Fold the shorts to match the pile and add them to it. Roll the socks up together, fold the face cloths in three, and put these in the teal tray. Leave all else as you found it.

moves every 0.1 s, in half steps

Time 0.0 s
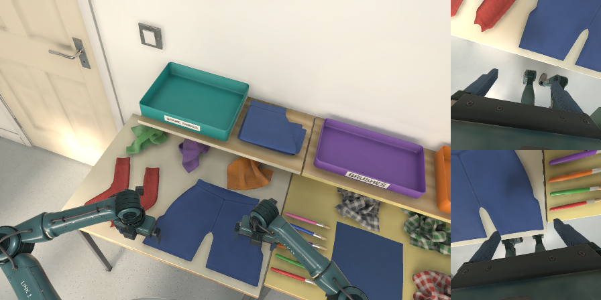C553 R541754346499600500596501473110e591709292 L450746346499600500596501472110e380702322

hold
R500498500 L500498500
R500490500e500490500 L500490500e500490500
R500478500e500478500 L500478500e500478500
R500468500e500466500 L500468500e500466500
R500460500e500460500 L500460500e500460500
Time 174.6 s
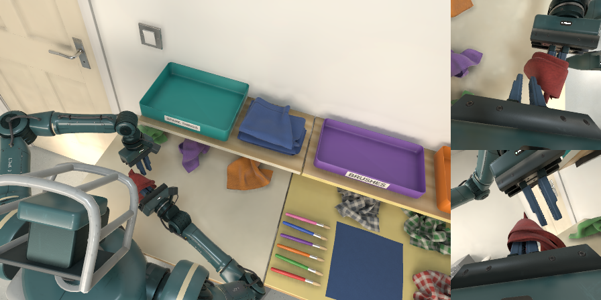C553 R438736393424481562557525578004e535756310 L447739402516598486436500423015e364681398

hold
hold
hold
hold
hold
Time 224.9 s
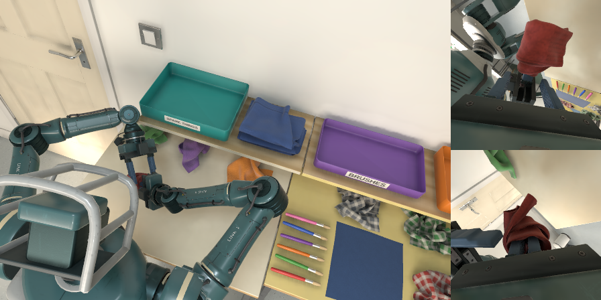C553 R440741391434551554509578438009e539674346 L449729386524564427575536556061e366696399

R500502498502500502500 L501504496501500504500
R500504498503500504503 L505510493503500506497
R499506496503500506500 L506516489505500507500
R499508496505500507500 L508518486507500507500
R499510494508500509500 L509522484508500509500
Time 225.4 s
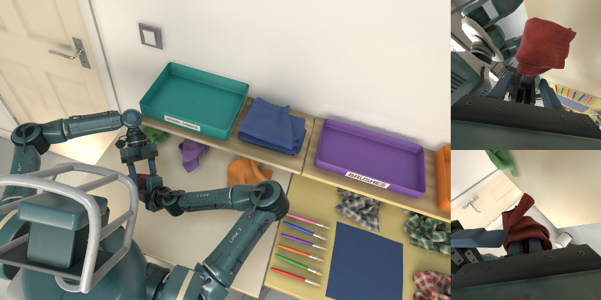C553 R440743391432547556507580440012e541680346 L450732384521568429573538557058e367696400

R499512494508500511500 L509526484510500510500
R499512494508500511500 L509530484510500512500e515490503
R499512494508500511500e522568486 L507528484510500510497e517492505
R497510494508498511500 L505530485508502511500e515496503
R499512494508500511500 L501530486508500511500
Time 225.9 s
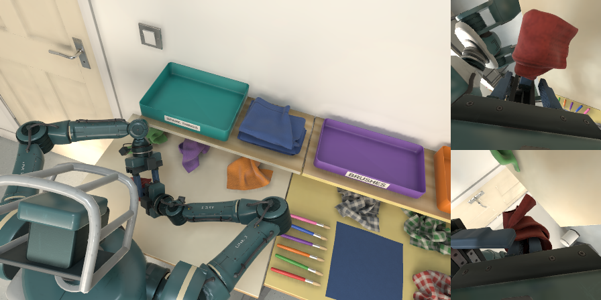C553 R439745389428536559499584446012e547696343 L452739380513575435569539560055e371694401

R499512496508500511500 L500532486510500512500
R499510494508500511500 L500530486510500510497
R499510496508500509500 L498528488508500511500
R499510496508500509500 L498526490508500509500
R499508496505500507500 L499520492505502507500
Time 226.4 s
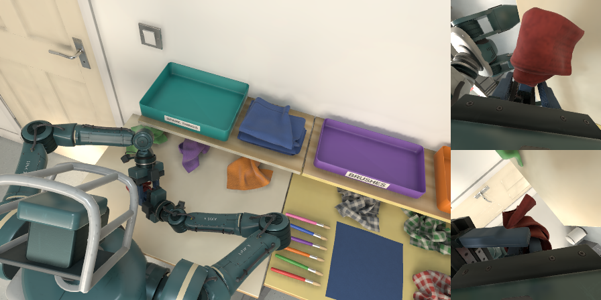C553 R439748388425525561491588453012e550710338 L452747376506581442566541563052e374694401

R499506496505500505500 L499514494505502505500
L500508498503500504500
hold
L500500500
hold
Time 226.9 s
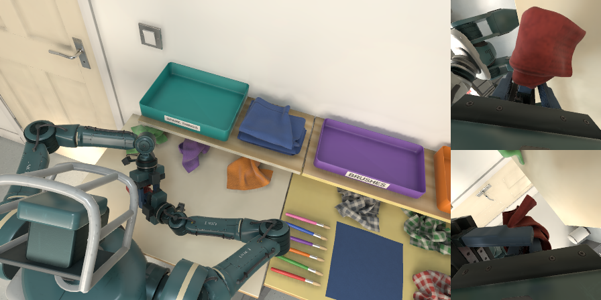C553 R439749388425522562489589455012e550714337 L452749375503582443565541564052e376694401

hold
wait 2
L502502500500500500488
L504502499500500500476
L504504499
L502502500500500500488
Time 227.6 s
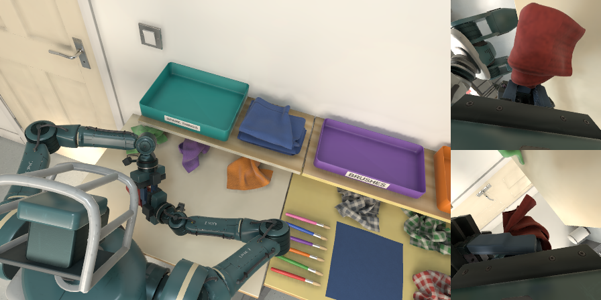C553 R439749388425522562489589455011e550714337 L452750375503582443565542564026e376694401

L500502498
L498502500
hold
L496504503
L494504503
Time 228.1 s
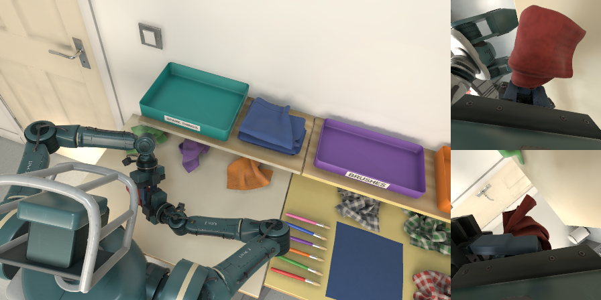C553 R439749388425522562489588455011e550714337 L452750375503582443565541564026e376695401

L495502505
L493502505
L493502507502500502500
L493502507
L493502507
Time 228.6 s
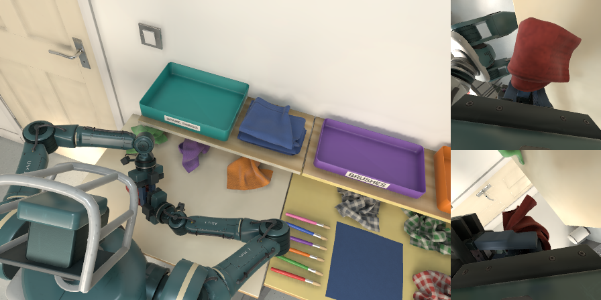C553 R439749388425522562489588455012e550714337 L450750377503583444565541564026e375695401

L493502507500502502500
L493504507503502504500
L495502505
L495502505
hold
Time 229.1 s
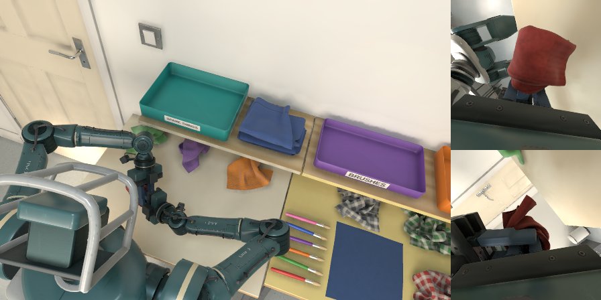C553 R439749388424522562489588455012e550714337 L449751378501584445565541564026e374694401

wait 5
R502500500500500500497
hold
hold
R500500498
hold
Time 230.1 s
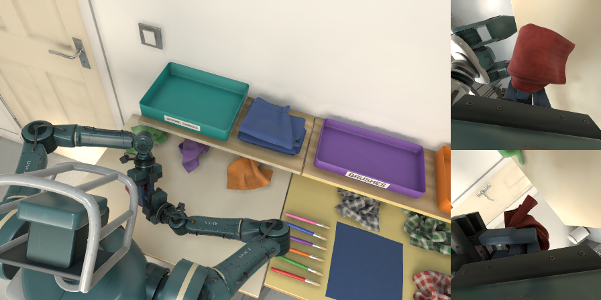C553 R439749388424522562489588455007e550714336 L449751378501584445565541564026e374694401

hold
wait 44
L500500500500502500497
L498498500
L498500500500500500500
hold
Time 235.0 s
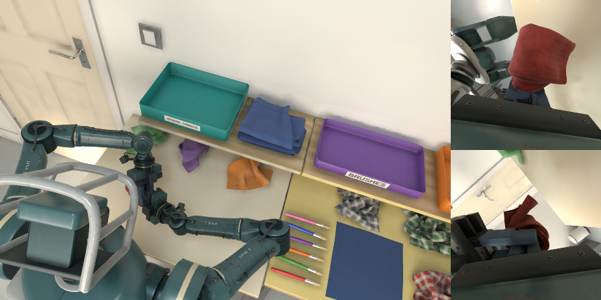C553 R439749388424523562489588454007e550714337 L448751378501584445565541564024e374694401

L498500502
L496500503
L495500505
L493502505
L493502507
L493502507
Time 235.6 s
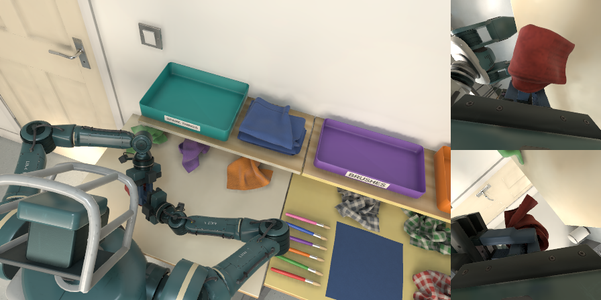C553 R439749388424523562489588454007e550714337 L448751379501584445565541564024e373694401

L491502508
L491504508
L493502505
L495502505
hold
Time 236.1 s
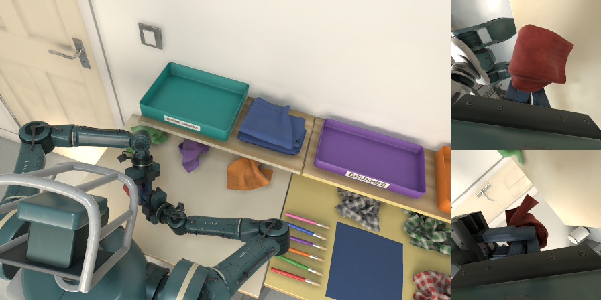C553 R439749388425523562489588454007e550714337 L447751380501584445565541564025e372695401

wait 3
L495502505
L493502505
L493502505
L493502505500500500514
hold
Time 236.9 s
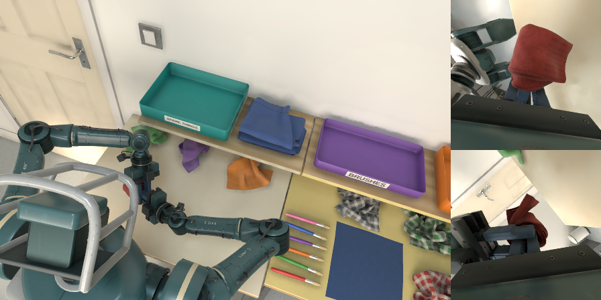C553 R439749388424522561489588454007e550714337 L446752380501584446565541564029e371695401

hold
hold
L502500500500500500522
L504496501
L505492503500500500519
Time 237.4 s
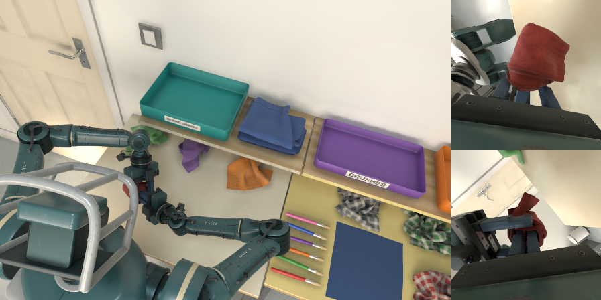C553 R439749387424522562489588455007e550714337 L446751381501584445565541564056e371695401

L505484505
L504478511500502502514
L504468520e508478501
L503460526500502502516e510472500
L496462533503502504500
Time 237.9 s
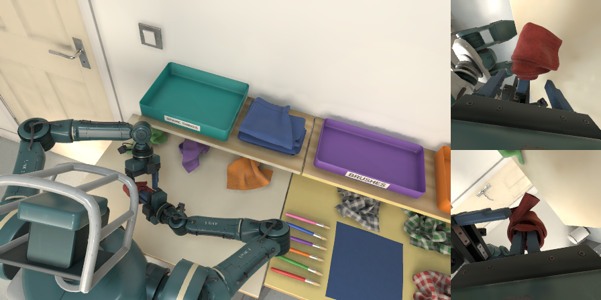C553 R439749388424522562489588455007e550714337 L447745385500584446565541564088e373690401

L487472539505502503509
L473488541507504505500
L465502541507504507500
L469506532505504507500
L478506522505502505500
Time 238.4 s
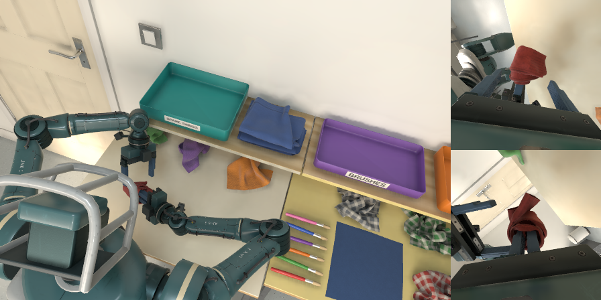C553 R439749388424522562489588455007e550714337 L440742395494586450565541564097e372688400

L490502512
L497500505500502500503
L500500500500502500500
hold
hold
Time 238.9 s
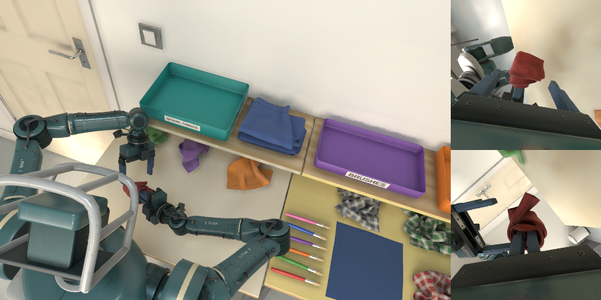C553 R439749387424522562489588455007e550714337 L439742396492587451565541564100e372688400

hold
L499508496
L499518492
L498532486
L497540482
L496542480
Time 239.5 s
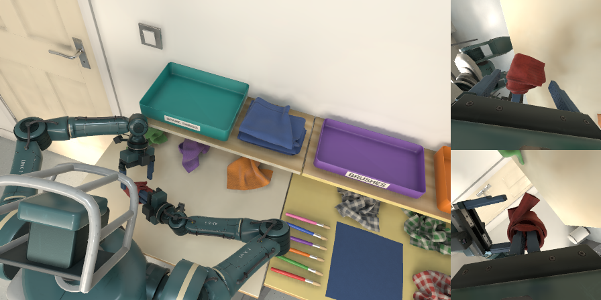C553 R439749388424522562489588455007e550714337 L439748394492587451565541563100e371691400

L495542481
L494544479500498500500
L496542478
L497532482e496508499
L498522488
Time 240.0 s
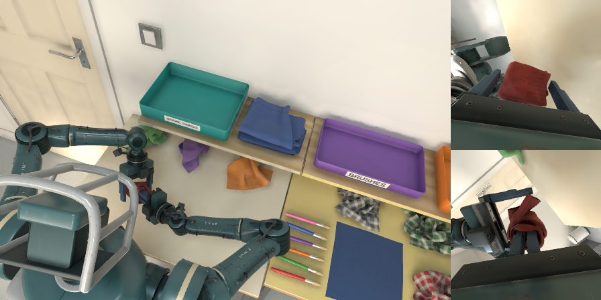C553 R439749388424522562489588455007e550714337 L437758388493587451565541564100e369695400

hold
L500504498
hold
hold
L500500500500500500490
L498498500500500500479
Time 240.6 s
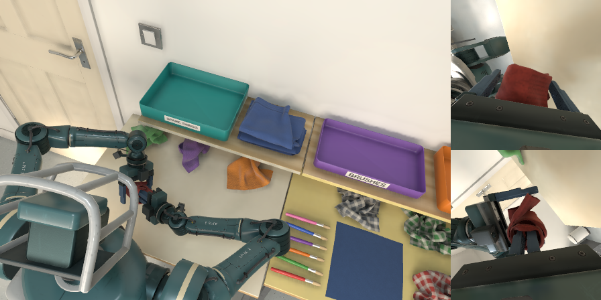C553 R439749388424522562489588455007e550714337 L437760388493587451565541564097e369696400

L498498498
L498498498500500500480
L500500498
L500500498500500500490
L498498498500500500490
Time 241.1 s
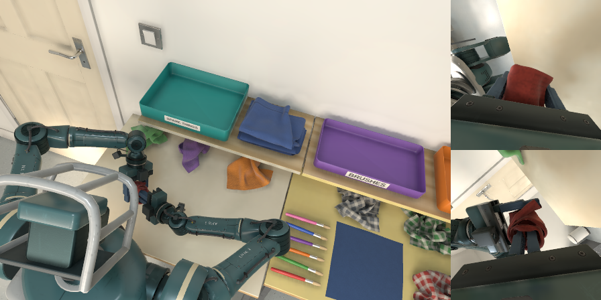C553 R439749388424522562489588455007e550714337 L437760387493587451565541564060e368695400

L498498498500500500490
L498498498500500500490
L500500498500500500490
L500500500500500500490
L500500500500500500490
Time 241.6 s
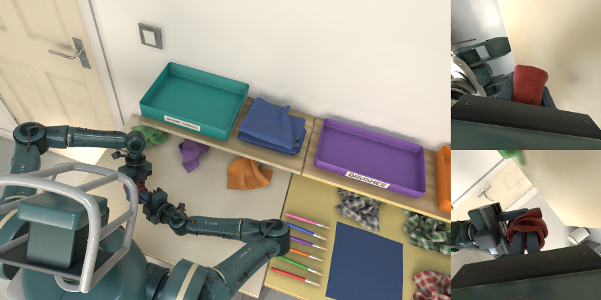C553 R440749388425523562489588455007e550714336 L436759387493587451565541564039e368695400

L500498500500500500490
R495496497500498500497 L500498500500500500490
L500500498500500500490
L502498498500500500490
R496500501500500500504 L501498496500500500490
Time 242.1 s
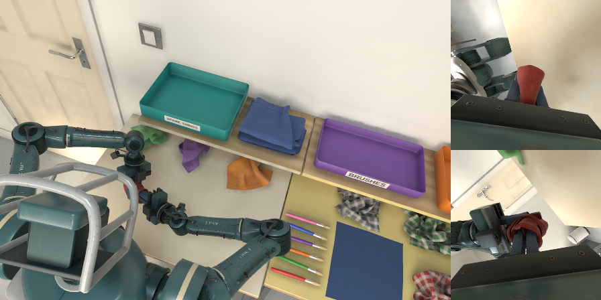C553 R440749387425523562490588454004e550714336 L435759387493587451565541564019e367695400

L503498495500500500491
L503498495500500500492
L503498495498500500492
L503498495498500500493
L503498495500502500493
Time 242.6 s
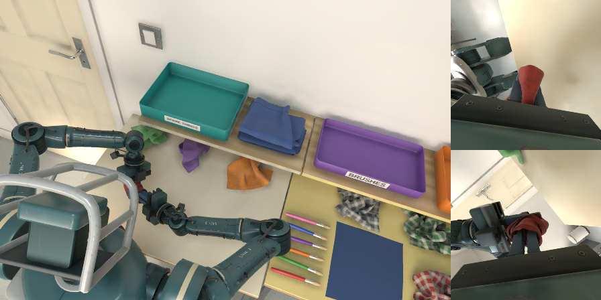C553 R439749387424523561489588454007e550713337 L435759387493587451564542564014e367695400

L503498495500502500493
L503498495500500500493
hold
hold
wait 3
R499502506500500500504
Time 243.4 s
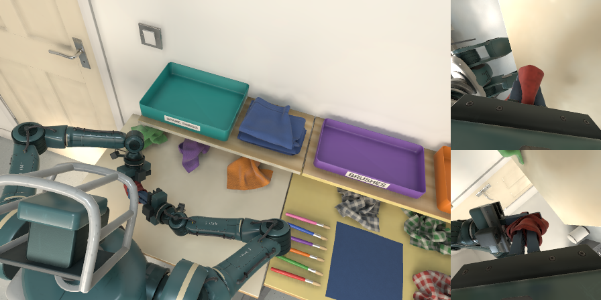C553 R439749387424523561489588454007e550714336 L435759387493587452564541565014e367695400

hold
hold
R501502504
R502502502
R506502501
R508500499
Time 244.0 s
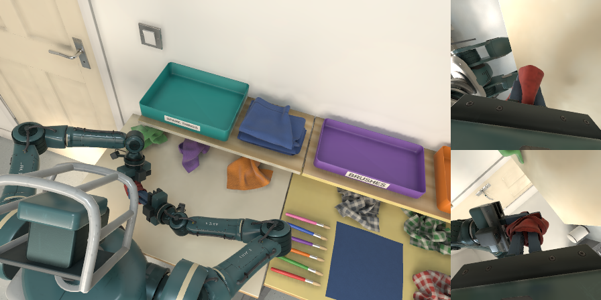C553 R440748386424522561490588454010e551714336 L435759386493587451564541564013e367695400

R511500496
R515498493
R516496489
R518496487
R520496484
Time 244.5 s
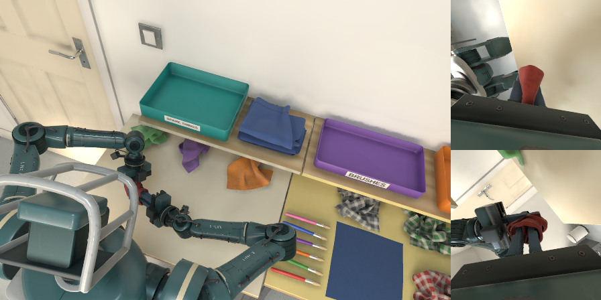C553 R443748384424523561489588454011e554713332 L436759386493587451565541564013e367695400

R522494484
R516496489496502503500 L500500502502504498500
R511500494489504506500 L498498502504506497500
R510504498481506509500 L498498502506508499500
R512504500477508510503 L499498504510512498500
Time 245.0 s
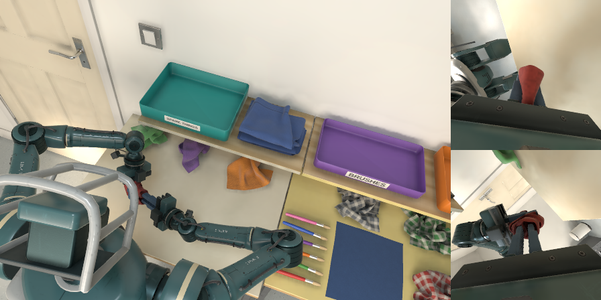C553 R447747382425524562485584448011e557712328 L435759386492588454567539563013e367695400

R514504498472510513500 L499498504511516496500
R516506497468510514500 L497496505511516496500
R516506497468510516500 L497496505513516496500
R516506499468512516500 L499496504513518496500
R516506497466512516500 L499496506513518494500
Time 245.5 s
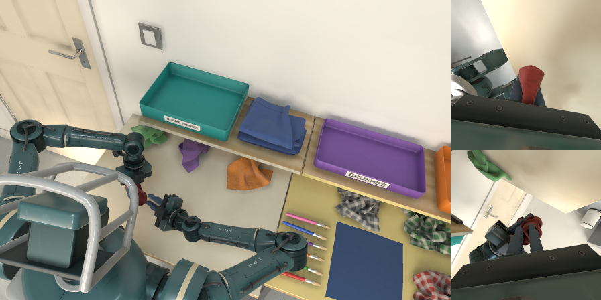C553 R451749381427531561469564430014e559709325 L435758388489593465577530556013e367692400

R516506497466510514503 L497496507513518494500
R518506497466512514500 L497496507513516496500
R518506499468514516505 L499496504513516496500
R518506499468516516500 L499496506513518496500
R518506501468516514500 L499496506513518496500
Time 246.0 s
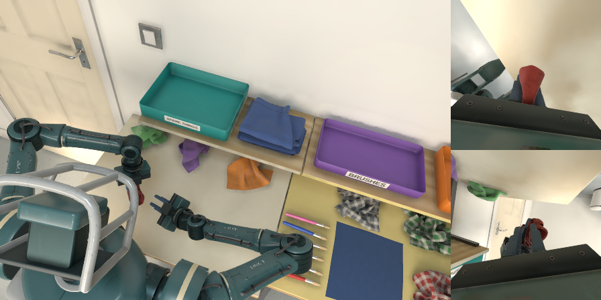C553 R456750380429539559452535419019e561706322 L434757389489597478587520546013e366690399

R518506501470516514500 L499494506511518496500
R518508499470518514500 L499496504511518494500e493486497
R520506498470518513500 L499496504513518494500
R520506498468518514503 L499494506513518496500
R518506499468518516500 L499494506513518496500
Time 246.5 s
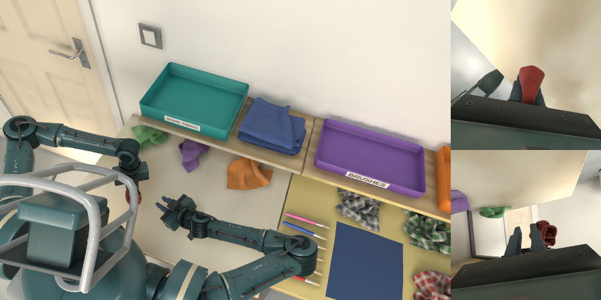C553 R461752380433547558436504423021e563702320 L434755391491599491594512533013e365687399

R518508499470518515500 L499496506513518496500
R520508500470518514500 L499496504513518496500
R521508502472520513500 L499496506511518496500
R521506502472522513500 L499494506511516496500
R523508502472524513504 L501494506513516496500
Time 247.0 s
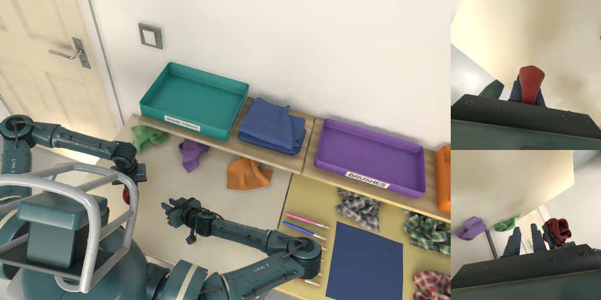C553 R466754380437553556425475439022e564700318 L434754392494600504598505519013e363686398

R523508502474524513500 L501494506513518494500
R523508502474522513500 L501496504513518494500
R523508502472522513500 L501494504509518496500
R523508502472524513500 L501494504508520501500
R523508502472524513500 L503492504506522501500
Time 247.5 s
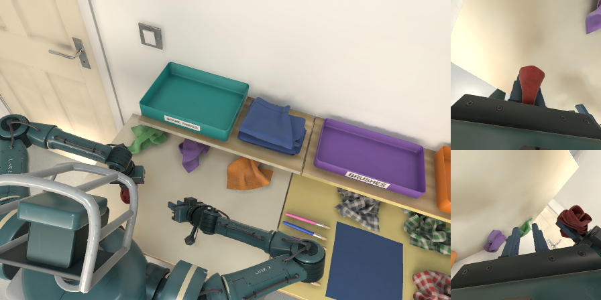C553 R472756380441560555419453465026e566698315 L434752394499599514600501503013e362685397

R523506502474524513503e504498489 L502492502504522501500
R523508502476526512500e502504489 L502492502504522501500
R520508500476526512500e502508489 L502494502504522501500
R514504501483518507500 L502496502502516502500
R506504501492508503500
